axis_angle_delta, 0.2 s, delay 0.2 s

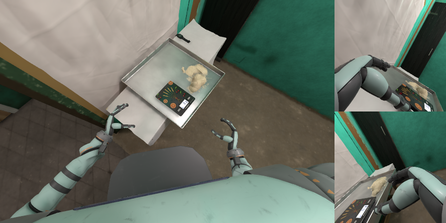R 271 -289 676, 78 57 -24, 60 -80 5, 60, tips 13 4 105, 18 76 106, 3 78 105. L 376 103 692, 23 -96 -18, -96 -19 -20, 81, tips 13 10 103, 18 -89 104, 3 -89 105. Camera 198 -13 1210, 32 -10 -94, -16 -99 5

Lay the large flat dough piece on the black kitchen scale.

right position: 10.3 -0.5 0.0; rotation: -0.54 0.38 0.75 11.5; gripper: 5.6; thumb: -0.1 0.1 -0.1; index: 0.0 -0.4 0.0; middle: 0.0 -0.5 0.0
left position: 0.0 0.0 -0.1
